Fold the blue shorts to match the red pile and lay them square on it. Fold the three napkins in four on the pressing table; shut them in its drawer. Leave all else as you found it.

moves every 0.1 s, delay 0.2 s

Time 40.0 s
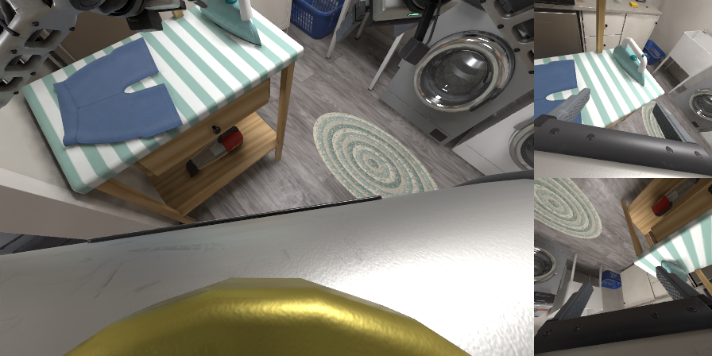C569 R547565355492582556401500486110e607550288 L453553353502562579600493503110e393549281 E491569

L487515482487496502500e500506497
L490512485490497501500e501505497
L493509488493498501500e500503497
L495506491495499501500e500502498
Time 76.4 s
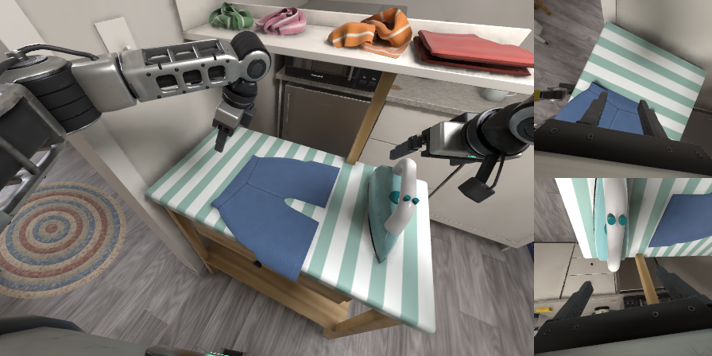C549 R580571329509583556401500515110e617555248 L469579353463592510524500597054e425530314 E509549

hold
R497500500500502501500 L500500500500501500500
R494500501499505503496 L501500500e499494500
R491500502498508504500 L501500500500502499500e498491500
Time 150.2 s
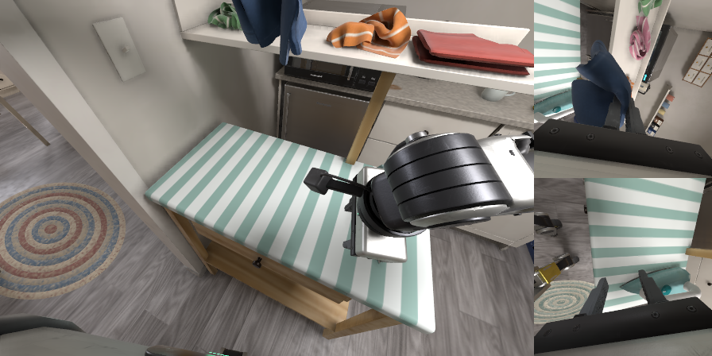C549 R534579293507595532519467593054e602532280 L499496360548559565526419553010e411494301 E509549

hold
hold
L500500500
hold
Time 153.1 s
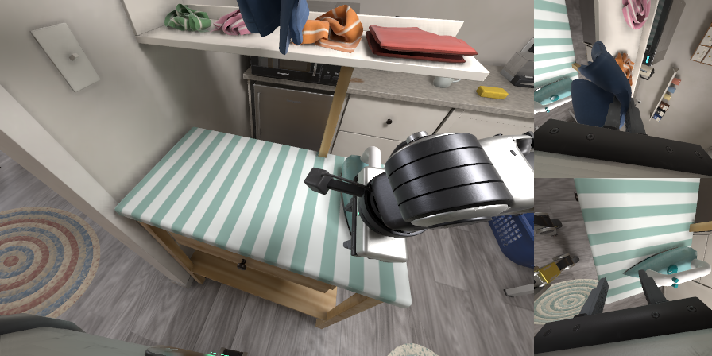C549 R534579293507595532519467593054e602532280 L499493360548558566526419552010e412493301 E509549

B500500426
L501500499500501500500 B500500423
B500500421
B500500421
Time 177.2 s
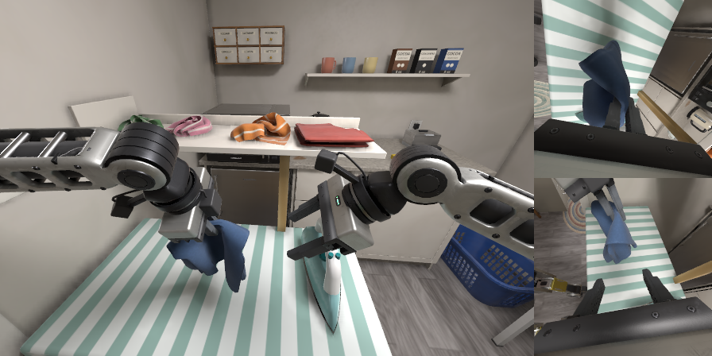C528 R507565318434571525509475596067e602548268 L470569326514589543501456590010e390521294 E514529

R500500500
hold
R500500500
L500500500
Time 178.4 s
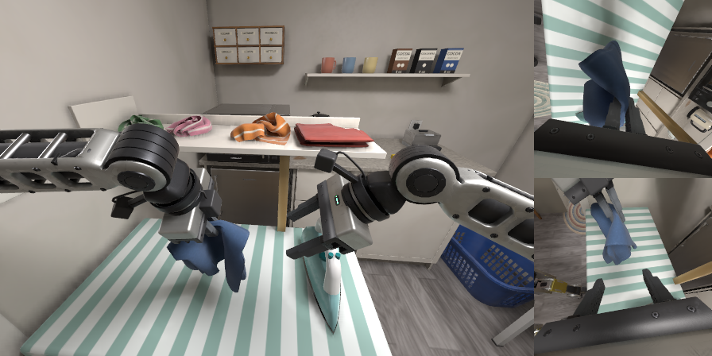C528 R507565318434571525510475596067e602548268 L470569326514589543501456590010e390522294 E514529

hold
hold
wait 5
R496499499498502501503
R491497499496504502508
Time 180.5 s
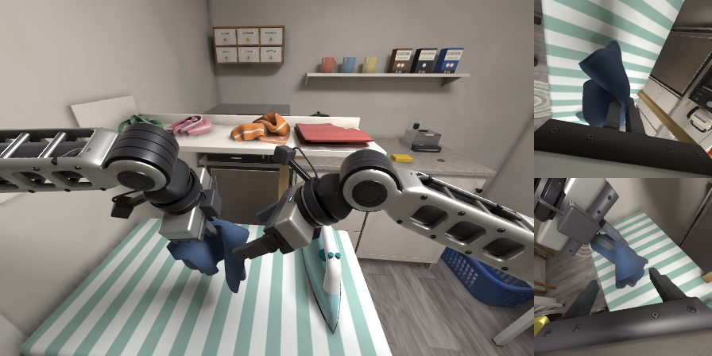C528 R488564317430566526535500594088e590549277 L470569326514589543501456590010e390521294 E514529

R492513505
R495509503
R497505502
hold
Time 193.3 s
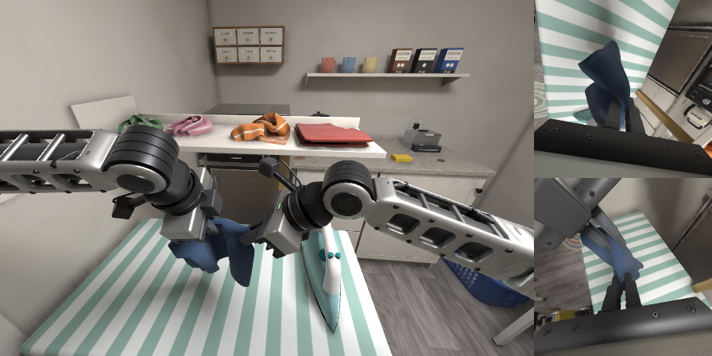C528 R486569322433568530528485595009e587550278 L470568327514587547501453588010e391521294 E514529

R502498504507497496500 L501498501502500500500
R502498504507497496500 L501498501502500500500
R503498505507497495500 L501499502502500500500
R503497505508497495500 L501499502502500500500
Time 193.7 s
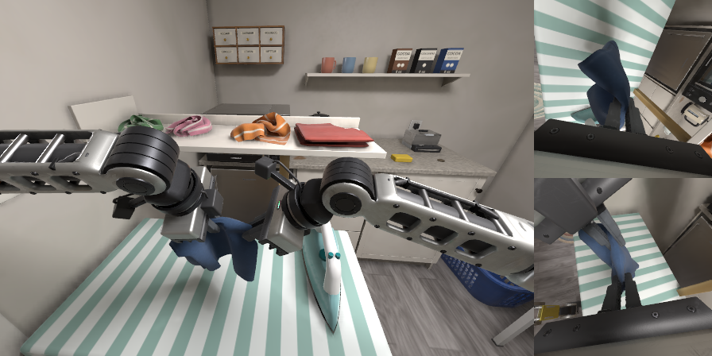C528 R487569323436569535522472594009e588548279 L471567327514586549501450587010e391521294 E514529

R502498504508497495500 L501499501502500500500
R503498504507497495500 L501498501502500500500
R503498504507497495500e500491501 L501498501502500500500
R503498505507497496500 L501498501502500500500
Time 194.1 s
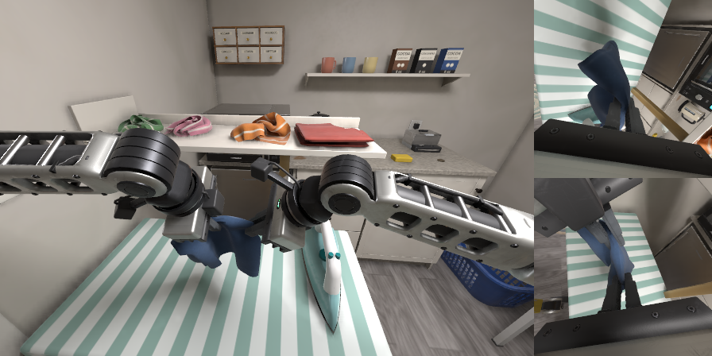C528 R488568325440569540515460591009e587545279 L471567328514584552502448585010e391521295 E514529

R502498505507496496500 L501499501502500500500
R502498504507497495500 L501499501502500500500
R502497504507498496495 L500499501502500500500
R502498503505498497500 L500499501
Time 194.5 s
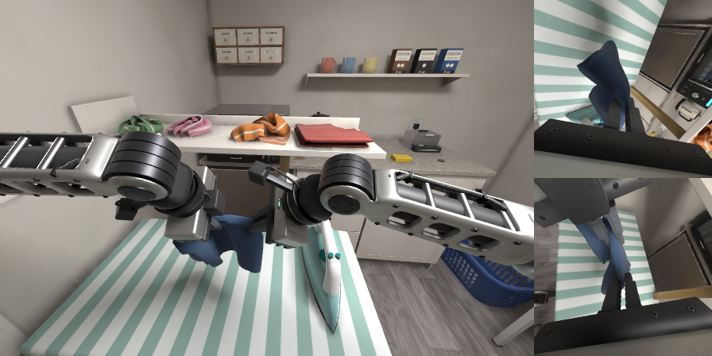C528 R489567328443569545507450586009e588543280 L472567329515583554501445584010e392521295 E514529

R502499502503498498500 L500499500501500500500
L500499500
L500499500
hold
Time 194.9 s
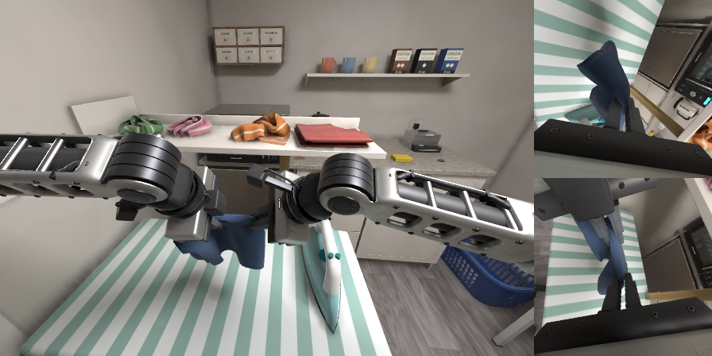C528 R490566329444568547502444583008e588542280 L472566329515582556502444583010e392521295 E514529

hold
hold
hold
hold
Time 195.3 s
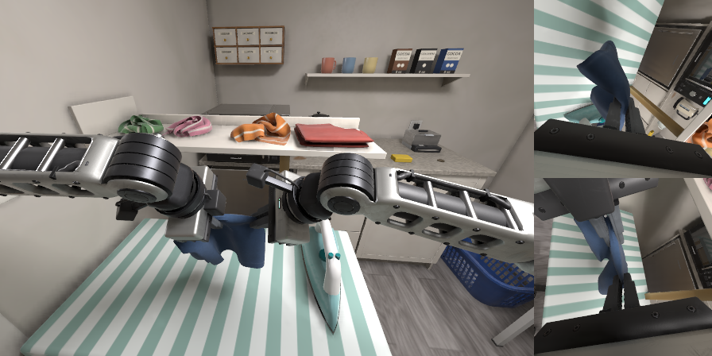C528 R490566329444568547502444583006e588542280 L472566329515582556501444583010e392521295 E514529

hold
R503495501502501499500 L502494501502500500500
R506489503503502498500 L505488503503501500500
R509481505505503497500 L509482505505500500500
R512476507506503496500 L512476507506500500500
R515473508507504496500 L515473508507500499500e514485507
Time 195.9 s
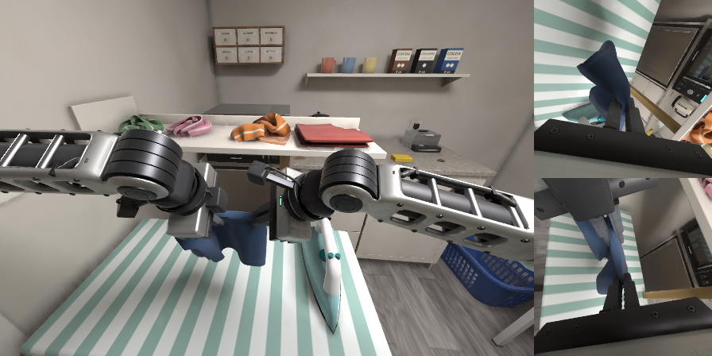C528 R491564329446568550503442582006e588540280 L473564330515581557502442581010e393520296 E514529

R516472509508504496500 L517471509508500499500e516482507
R517472509508504495500 L517471509508500500500
R517472510508504495500 L518472509508500500500
R518473510508505495500 L518473510508500500500
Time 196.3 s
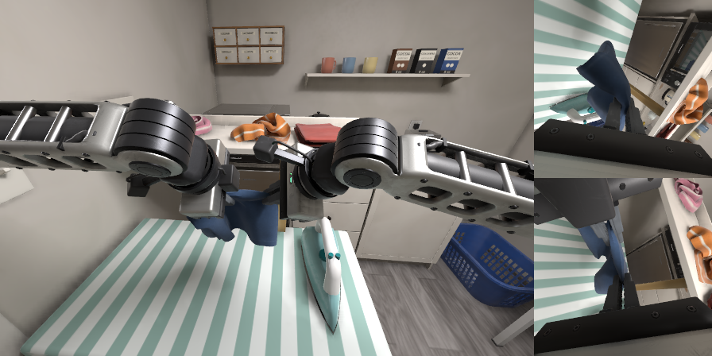C528 R497552333452565560503434575006e590533279 L479553333515574565501434575010e399514299 E514529

R519473511508505495500 L518473511508501499500
R519474511508504496500 L519473511508501499500
R519475511508504496500 L519474510508500500500
R520476511508505495500 L519475510509500500500e520486503
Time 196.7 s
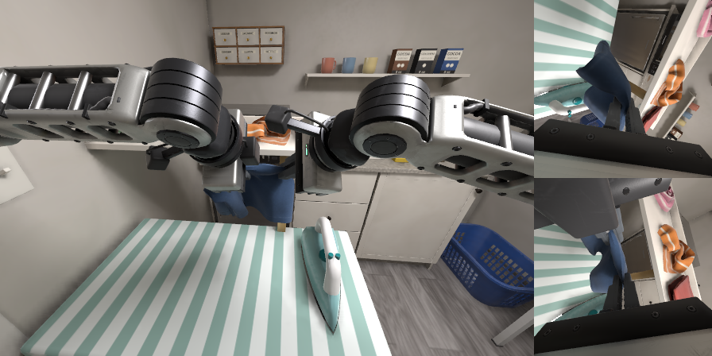C528 R505540337462560570503425566006e592526277 L487541338516566574501425567010e407508302 E514529

R521476512508504495500 L520475511509500500500e519486502
R521476512508503497500 L520475511508500500500e519488502
R521476512508503498500e509491491 L521476511507500499500e520489502
R523476512507502499500 L523475511507501499500
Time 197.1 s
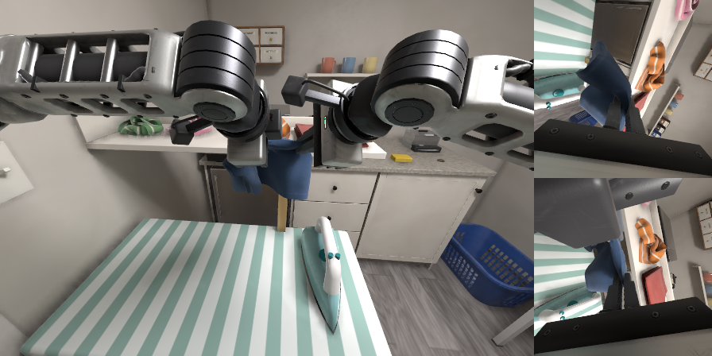C528 R514529342470554579501418557006e595521274 L496529343516556581501418557010e416502304 E514529

R524475512507500499500 L524474512507501500500
R525474512507500499500 L525474512508500500500
R526475513507500500500 L526474512508500500500
R526476513507500500500 L525475513507500500500
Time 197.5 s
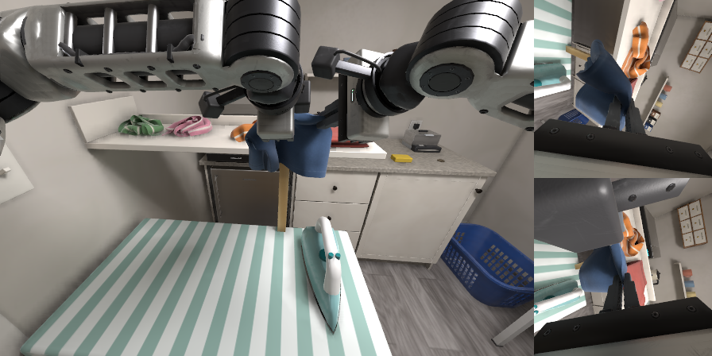C528 R524518347473545585500412547006e599518270 L506518348516548586501412548010e425497305 E514529

R526477514507500500500 L525477513507500499500
R525480515508501500500 L525480514508501499500
R524484515508501500500 L523483515508501500500
R522488515507500500500 L521487515507500500500e521496498
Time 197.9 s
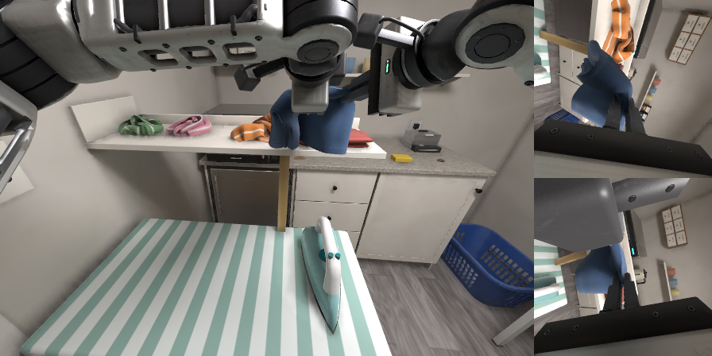C528 R535507353472537589500408538006e603518266 L517507353516538591501408538010e437494305 E514529

R520491516507500500500 L519491516507500500500
R518495518506501500500 L517495518506500500500
R516498520505501500500 L515499520505500500500
R514499522504500499500 L513500522504501500500
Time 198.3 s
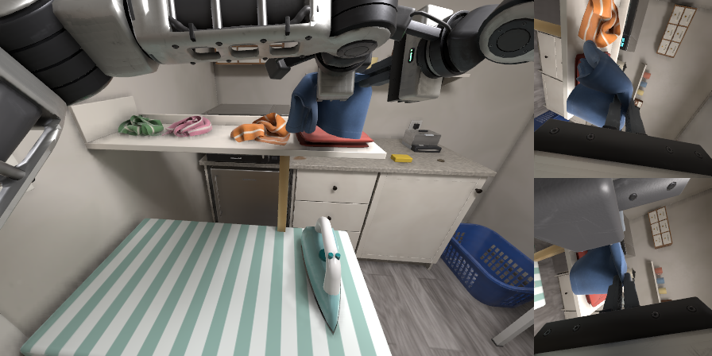C528 R545502360472527592500404528006e606520264 L527501360516528595501404528010e446493305 E514529

R513499524504500499500 L513500524504501500500
R512500527504500500500 L512500527504500500500
R512501529504500500500 L511500530504500500500
R511500531504501500500e488500511 L509501532504500500500
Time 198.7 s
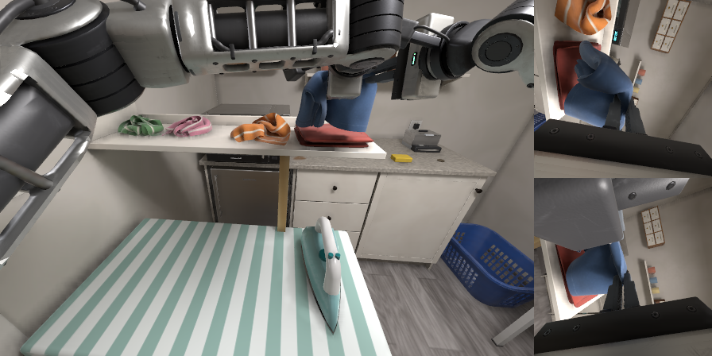C528 R551501369473521594500402522006e604523266 L534501370516522596501402522010e454496306 E514529

R509500533505501500500 L508502533505500500500
R508501535505500500500 L507502535504500500500e518512500
R507502536504500500500 L506503536504501500500e520513500
R506502535504501500500 L505503535504501500500e521516500
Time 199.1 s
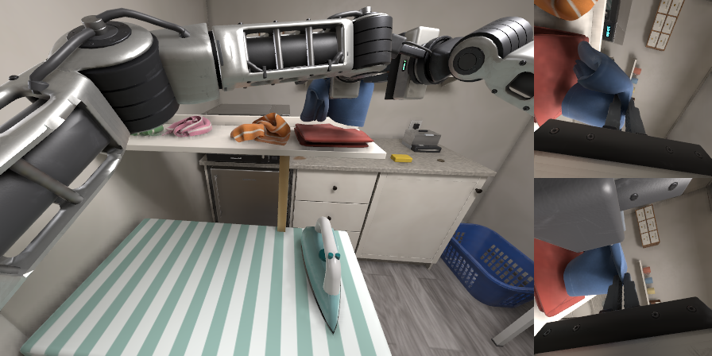C528 R556501383473515595500401516006e599523271 L538501383516516597501401516009e462501307 E514529

R504502532504501500500 L503504533504500500500e524518499
R503502526 L502503526
R503501518502501500500 L501502518502500500500
R502500509 L500501509
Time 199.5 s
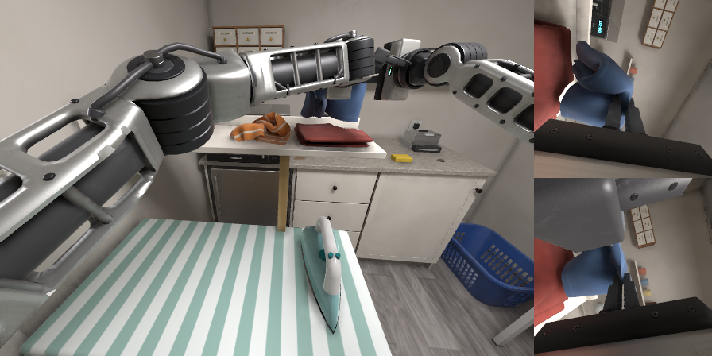C529 R558502398472510596500401510005e587524280 L541502399516511598501401511009e472507306 E514529

L499501503
hold
hold
hold
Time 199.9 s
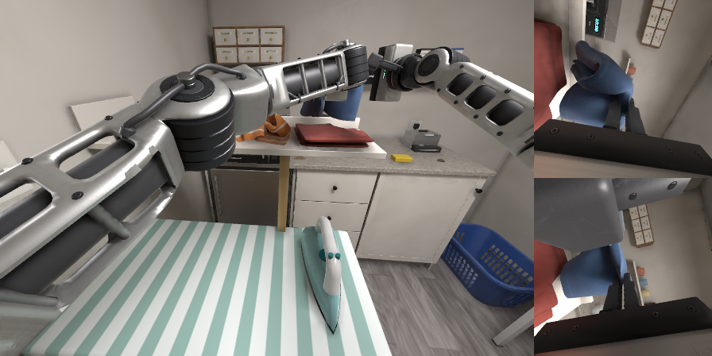C528 R559502403473508596500400509005e580523283 L541502403516509598501400509009e477511305 E514529

hold
hold
hold
hold
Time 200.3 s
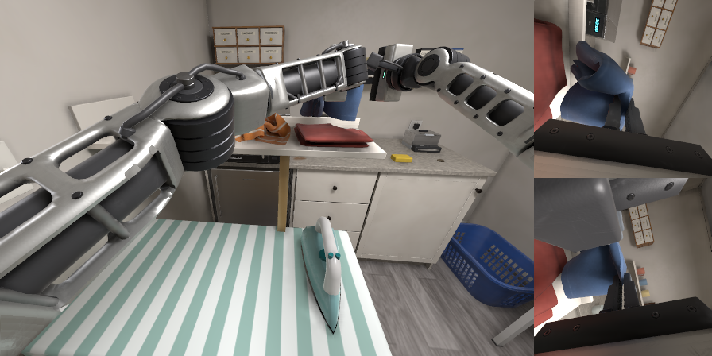C528 R559502403473508596500400509005e580523283 L541502404516509598501400509009e477511305 E514529

hold
hold
hold
hold
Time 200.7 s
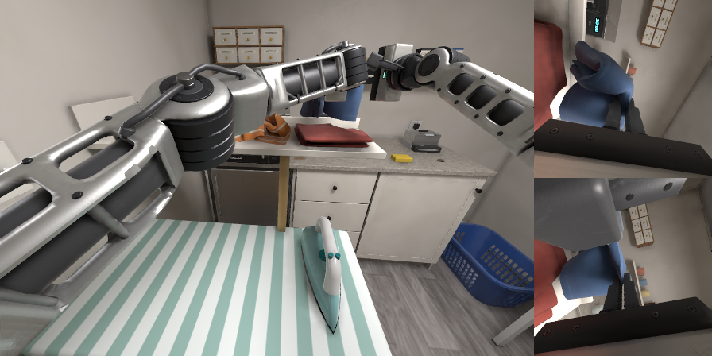C528 R559502403473508596500400509005e580523283 L541502404516509598501400509009e477511305 E514529

hold
hold
hold
hold
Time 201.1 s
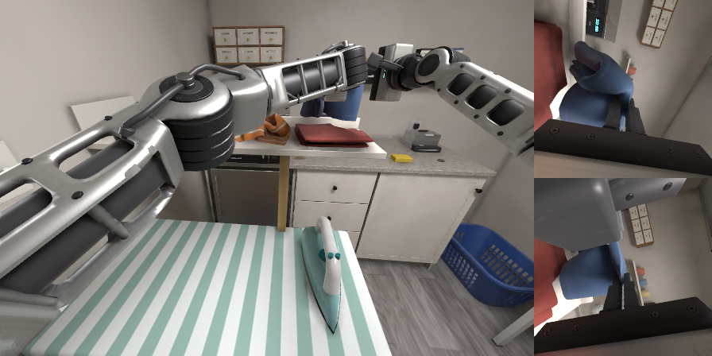C528 R559502403473508596500400509005e580523283 L541502404516509598501400509009e477511305 E514529

hold
hold
hold
hold
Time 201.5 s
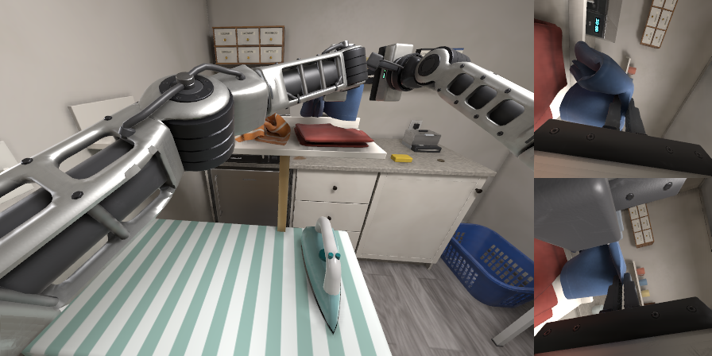C528 R559502403473508596500400509005e580523283 L541502404516509598501400509009e477511305 E514529

hold
hold
hold
hold
R497500501 L497500501
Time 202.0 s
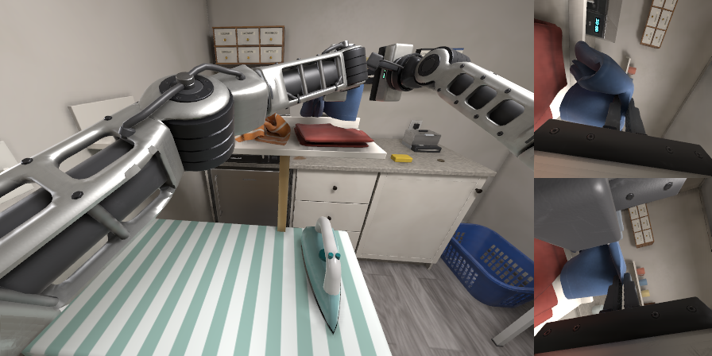C528 R559502403473508596500400509005e580523283 L541502404516509598501400509009e477511305 E514529

R493501502 L493501501
R488502502 L488502502
R486504502 L486504502
R488506501 L487506501
R490508500 L490507500
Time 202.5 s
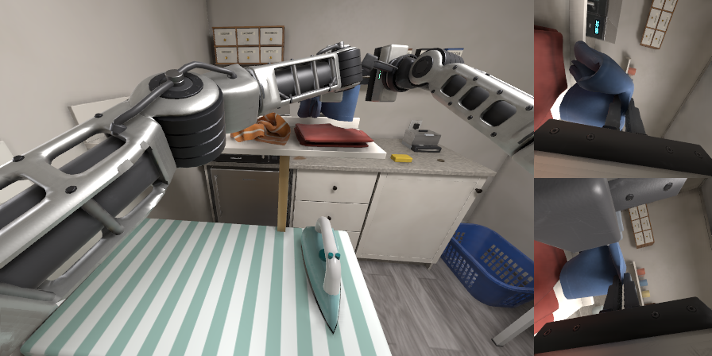C528 R556503404473508596500400508005e579523284 L538503404516509598501400509009e473510307 E514529

R495509500500500500500 L494509499500501499500
R498511499 L497512498
R499514497 L499515497500500500500
R501516495 L500515496
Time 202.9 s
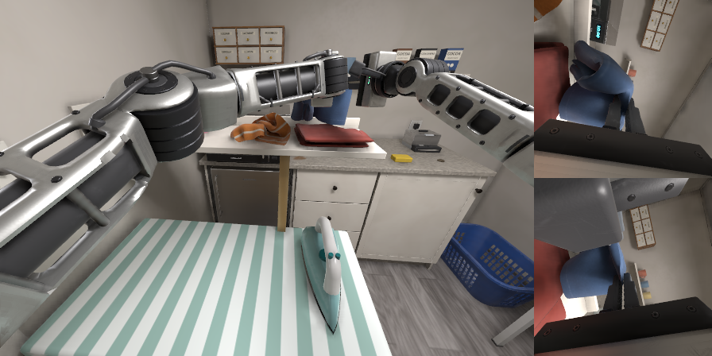C528 R552506404473508596500400509005e579525284 L534506404517509598500400509009e465510310 E514529

R501515494499500500500 L500514495499500500500e495499501
R501514494498500500500 L501513493498500500500e497499501
R502512493498500500500 L501511492498500500500e497501502
R503511492498500500500 L502512491497500500500e498501502
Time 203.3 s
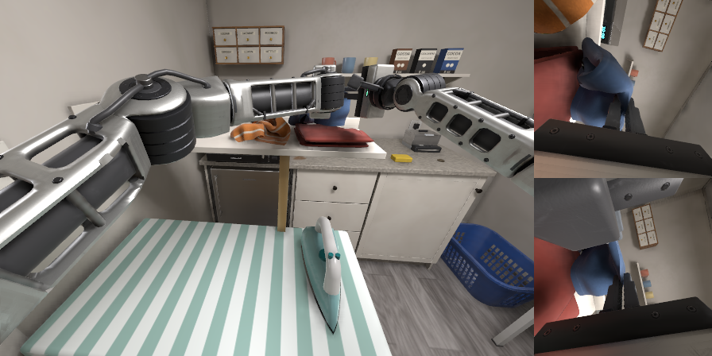C529 R551513402473509596500400509005e583529282 L533513403517509598500400509009e463511311 E514529

R504511490497500500500e514501492 L503511490497500500500
R504511488497500500500 L504510488497500500500
R505509488498500500500 L504509487
R505509489498500500500 L504508488498500500500
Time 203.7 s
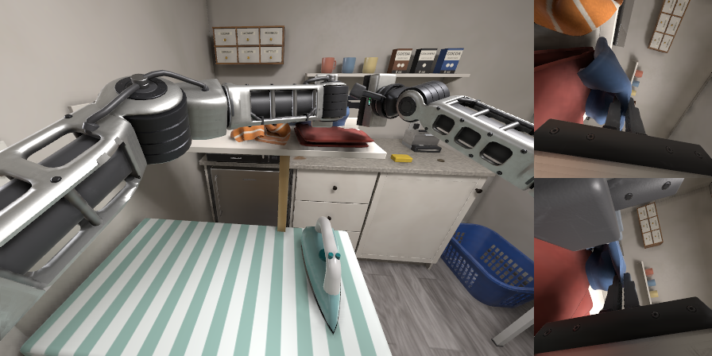C529 R552518398473512595500401513005e589531279 L534518399517513598500401513009e461511311 E514529

R504505491498500500500 L504506491
R503503493 L503503493498500500500
R502502496 L501501496
hold
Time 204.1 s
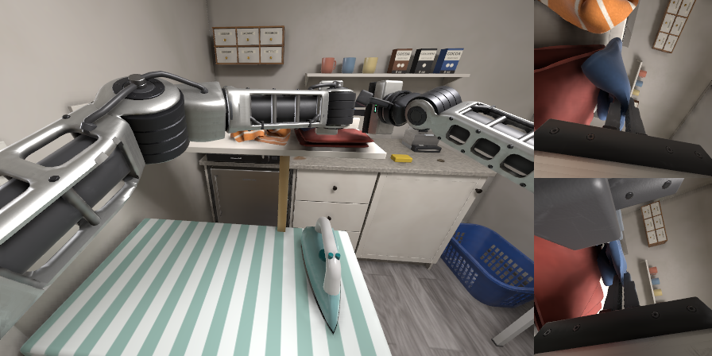C528 R554521393472515595500401516005e594532276 L536521394517516597500401516009e461511312 E514529

L500500500
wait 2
R500500498 L500500497
R500500496 L499501495
R499500493 L498500492
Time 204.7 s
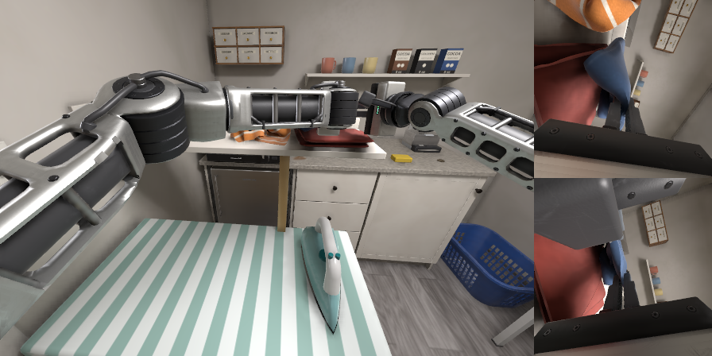C528 R555522392472516595500401517005e595533275 L537522393517517597500401517009e461511312 E514529

R499501491 L498500490500499501500
R498501489 L498501488
R498501488499501500500 L498502487
R498501488 L497501487
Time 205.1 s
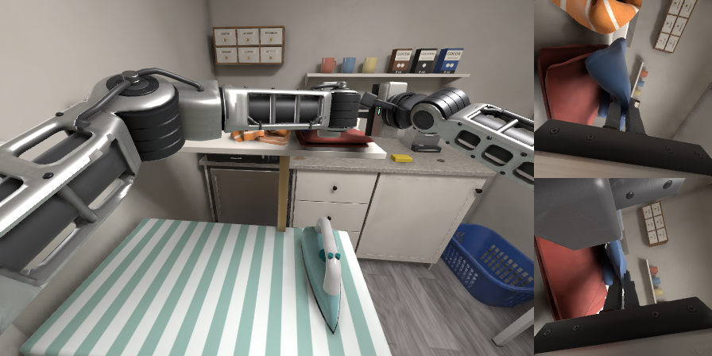C528 R554522389472516595500401516005e597534274 L536522390516517597500401517009e459510312 E514529

R498501488500500500500 L497501488
R498502489 L498501489
R499502490 L498501489
R499501493 L498501491e498494498
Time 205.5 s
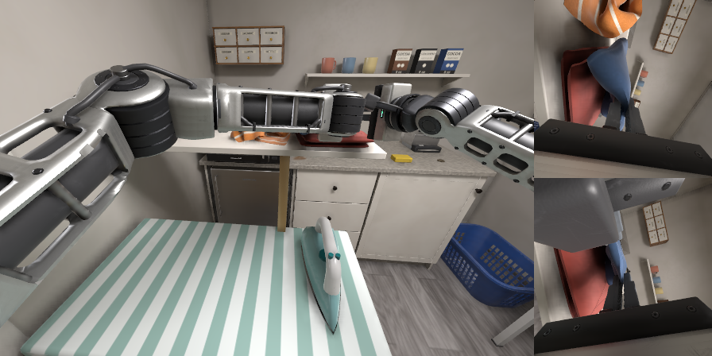C528 R553522384473516595500401517005e601535271 L535523384516517597501401517009e457509312 E514529

R499500495 L499500494e500495498
hold
L500500499500500500500
hold
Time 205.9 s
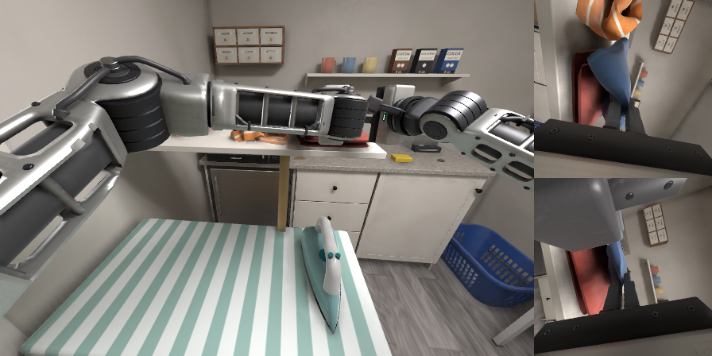C528 R553523380473516595500401517005e603536269 L534523381516517597501401517009e456507311 E514529

hold
R502502499 L501502498
R503503498499500500500 L503504497
R505505498 L505505497499500500500
R506507497498500500500 L506506497498500500500
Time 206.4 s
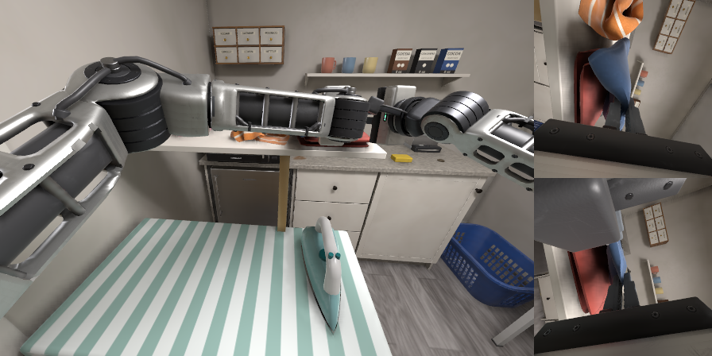C528 R553523380473517595500402517005e603536269 L535523380516517597501401517009e456508311 E514529

R507509498 L506508498498500500500
R507509499498500500500 L506509499498500500500
R506510501498500500500 L506510500498500500500
R506509502498500499500 L506510501497500500500
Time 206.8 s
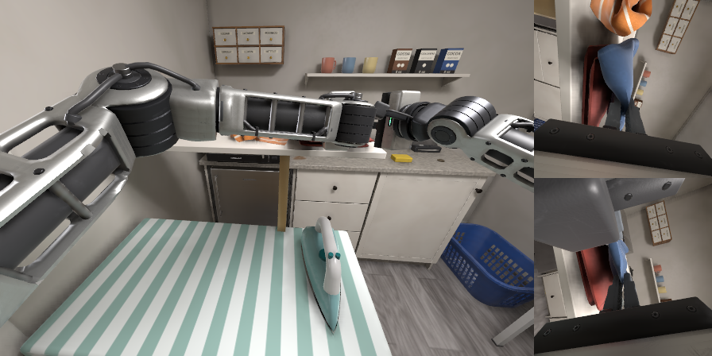C528 R556527379472519594501402520005e605537267 L537527379516519597501402519009e458509311 E514529

R505508504498500500500 L505508503497500500500
R504506506498501500500 L503506505498500500500
R502504508 L502504507
R501501509 L501501509
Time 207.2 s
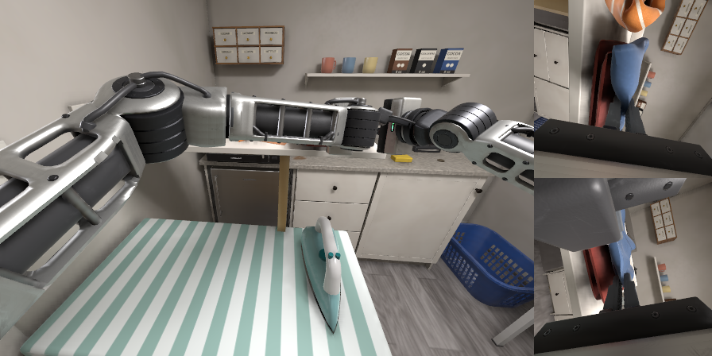C528 R558530380472522593501403523006e605537266 L540530380516523596501403523009e461511312 E514529

R500500508500500500500 L500500508
R500500506 L499500506
L499500504
R500500501
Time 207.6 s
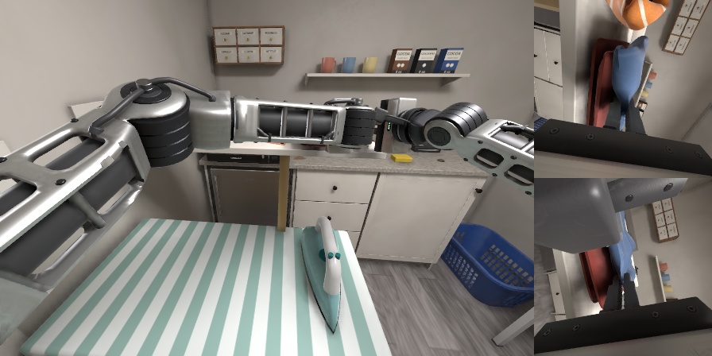C528 R558531383473523593500403524006e603537269 L540531384516523596501403524009e462513312 E514529

hold
hold
R500497501500500500516
R501493501500500500519
R502491495
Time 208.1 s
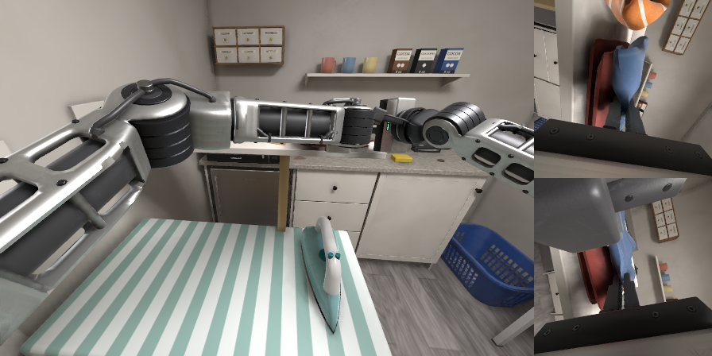C528 R558531384473523593500403524006e603537269 L540531384516523596501403524009e462513312 E514529

R503492487
R507492477e517495484
R509492472499500500509
R510490474497499500500
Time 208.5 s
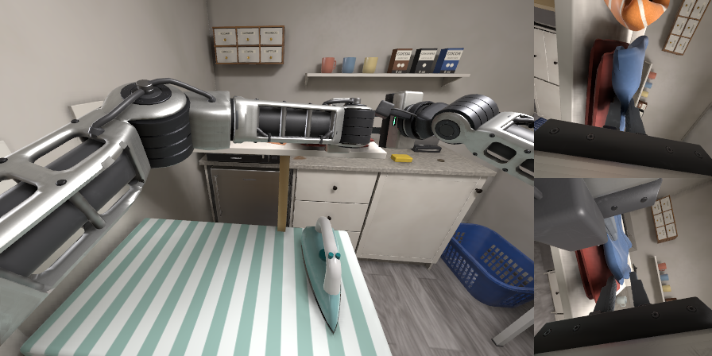C528 R559527380473523593500403524025e604535268 L540531384516523596501403524009e462513312 E514529

R511486479494499501508
R512481483492500501500
R512480486491500500506
R508482491493498496500
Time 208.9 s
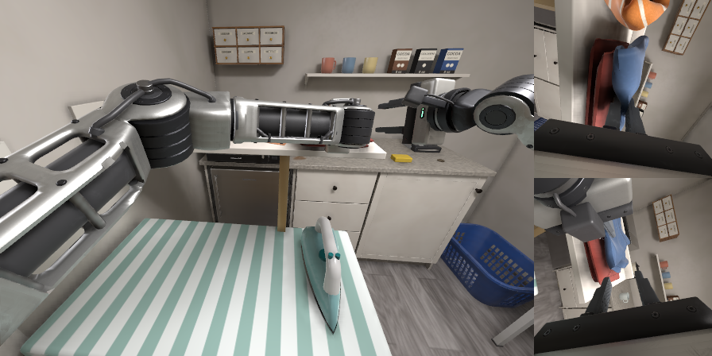C528 R564522369472528592501405530042e611532259 L540531384516523596501403524009e462513312 E514529

R503485496496497492504
R501487500498496488500
R500488501500494486505 L500500500
R499489502500494485500
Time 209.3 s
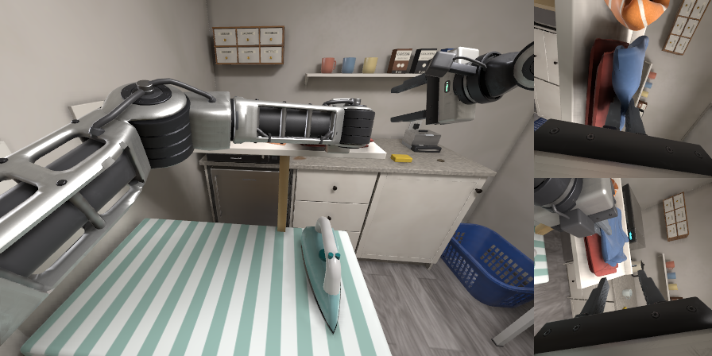C528 R567514366472538588492408538052e611525259 L540531384516523596501403524009e462513312 E514529

R499489502500494484505
R498489503501494484500
R498490505501495485505
R498492507500495485500
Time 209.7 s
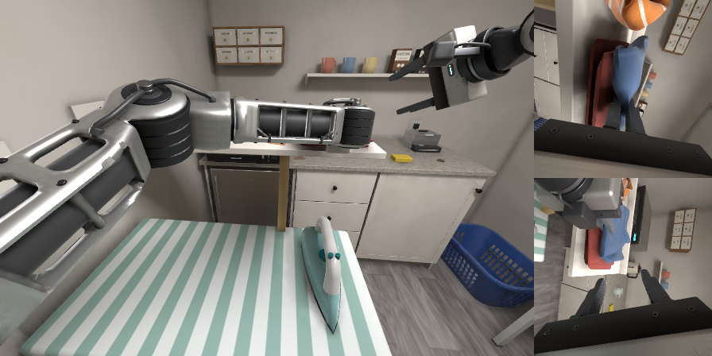C528 R567509367474545586467413536062e608520262 L540531384516523596501403524009e462513312 E514529

R496492509500494485505
R495494512501494485500
R494494514501494484504
R494496515500495485500
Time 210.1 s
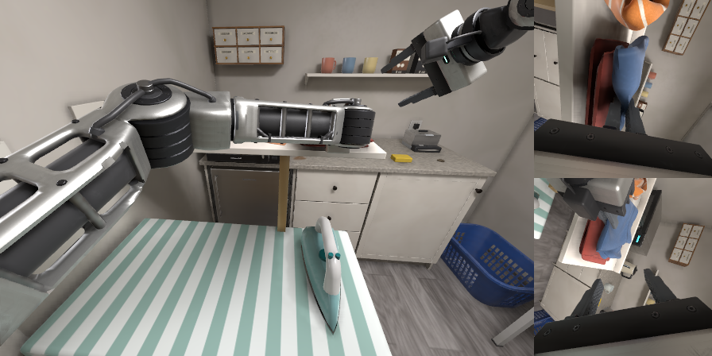C528 R565506370478550584445423531072e602515266 L540531384516523596501403524009e462513312 E514529

R493498515500496487500
R494499514501497490500
R496499511501497493500
hold
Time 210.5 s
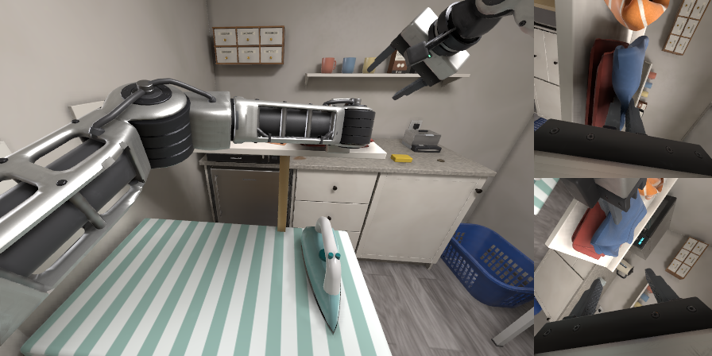C528 R563504377482554582427437526076e594511272 L540531384516523596501403524009e462513312 E514529

R499500501
hold
hold
R505503501501501501500
R510506502501501503494
